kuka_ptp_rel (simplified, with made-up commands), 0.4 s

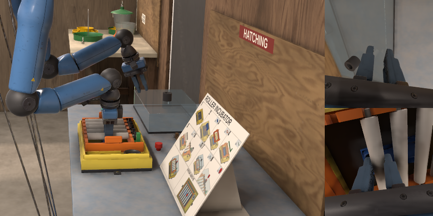R joints -13 -19 121 12 -95 30, 321 -110 72, 6 23 -97, 25 94 24, 23. L joints -8 11 106 0 -94 69, 565 150 164, 37 -5 -93, -81 47 -35, 22. Torso joints 749. Base. Camera -321 -1832 710, 43 86 -28, 90 -43 5

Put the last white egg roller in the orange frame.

R: PTP_REL {A1 0.44, A2 -0.16, A3 1.59, A4 0.09, A5 -1.48, A6 -0.15}
R: GRIP(38.0)
L: PTP_REL {A1 0.00, A2 -0.03, A3 0.06, A4 0.00, A5 -0.01, A6 0.00}
